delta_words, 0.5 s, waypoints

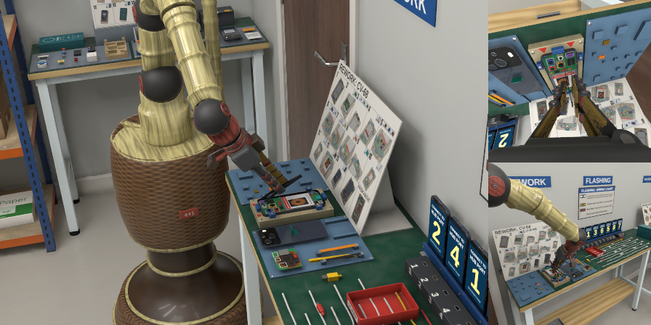R 23 900 1533, 51 82 25, -15 -20 97, 12. Base. Camera 1782, -3 48 88, 100 7 0

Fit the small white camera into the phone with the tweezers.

R right 6 near 2 tipnear 15 tipright 3 close 1
